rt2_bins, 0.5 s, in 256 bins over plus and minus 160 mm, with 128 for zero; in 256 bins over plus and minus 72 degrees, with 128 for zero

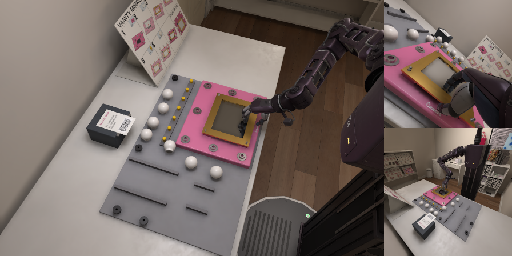R 338 -186 58, 12 4 -99, 99 0 12, 32, tips 12 17 104, 20 62 106, 5 62 105, -8 34 51, -18 34 47. Base. Camera 369 517 943, 15 -55 -82, -95 -32 4

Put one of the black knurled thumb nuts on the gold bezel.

0 173 156 163 127 130 130 149 128 128 128 128 129 128 128 129 128 128 128 131 128 128 129 128 128 128
